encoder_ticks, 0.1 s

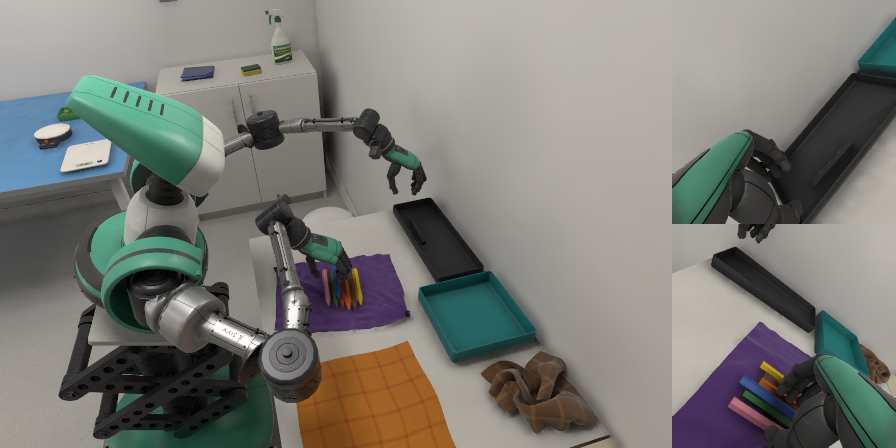R joints 102 48 -75 140 55 -104 91, 453 -95 56, 0 0 -100, 99 -13 0, 36, tips 15 20 124, 21 71 125, 4 70 125, -12 71 122, -27 72 109. L joints 115 30 -80 75 72 -70 31, 719 93 120, 0 0 -100, -96 27 0, 36, tips 15 -21 124, 21 -72 125, 4 -72 125, -13 -73 122, -28 -75 110. Torso joints 87. Base. Camera 333 -831 802, 15 77 -63, 97 -24 -5
3206,2595,1198,3642,2672,870,3084,36,15,20,124,21,71,125,4,70,125,-12,71,122,-27,72,109,3357,2391,1137,2905,2866,1248,2400,36,15,-21,124,21,-72,125,4,-72,125,-13,-73,122,-28,-75,110,87,0,0,2048

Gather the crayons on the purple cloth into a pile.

3206,2595,1198,3642,2672,870,3084,25,16,29,122,21,63,124,4,66,124,-12,69,122,-27,72,109,3357,2392,1137,2905,2865,1248,2400,36,15,-21,124,21,-72,125,4,-72,125,-13,-73,122,-28,-75,110,87,0,0,2048
